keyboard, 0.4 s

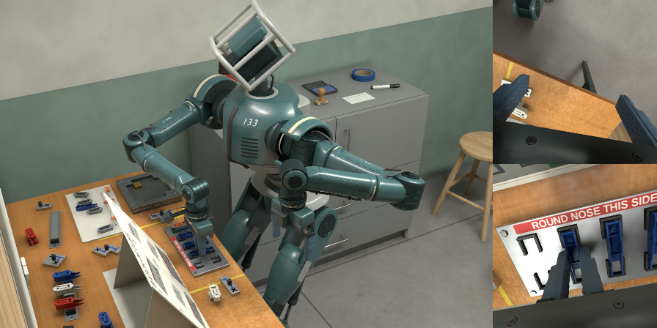R -162 1114 1420, 1 100 0, -44 0 90, 14. L 94 965 1248, 0 100 0, 62 0 -78, 110. Base. Camera 1942, -1 50 86, 100 2 0

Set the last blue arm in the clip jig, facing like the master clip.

R> z10
